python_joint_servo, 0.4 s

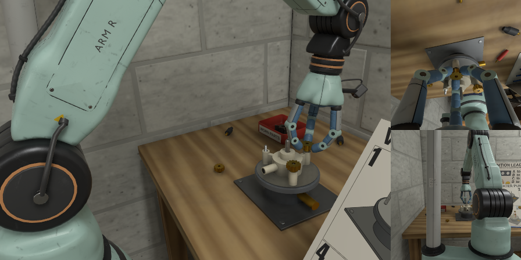R joints -15 24 93 -1 65 137, 443 128 108, -18 -3 -98, -50 -86 12, 19, tips 0 -16 145, 14 9 145, -17 9 147. Torso joints 264. Base. Camera 119 -375 421, 16 89 -42, 97 -21 -9
arm.servo_j([-0.270, 0.417, 1.630, -0.025, 1.136, 2.395])
arm.gripper.move(0.019)
arm.move_thumb(0.000, -0.016, 0.145)
arm.move_index(0.014, 0.009, 0.145)
arm.move_middle(-0.017, 0.009, 0.147)
torso.move(0.264)
base.move(0.000, 0.000, 0.000)

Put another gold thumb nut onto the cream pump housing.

arm.servo_j([-0.270, 0.415, 1.636, -0.026, 1.134, 2.892])
arm.gripper.move(0.004)
arm.move_thumb(0.001, 0.005, 0.134)
arm.move_index(-0.009, -0.007, 0.130)
arm.move_middle(0.007, -0.006, 0.130)
